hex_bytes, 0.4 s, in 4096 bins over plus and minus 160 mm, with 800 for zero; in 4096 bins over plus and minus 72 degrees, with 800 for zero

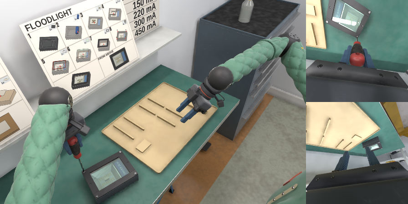R 103 688 671, -64 76 -13, 20 0 -98, 50. L -280 659 494, 0 100 0, -67 0 -74, 33. Camera 863, -1 68 74, 100 2 0

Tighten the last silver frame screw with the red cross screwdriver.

8018007FF8008008008B180C7F27938027FE743FF5
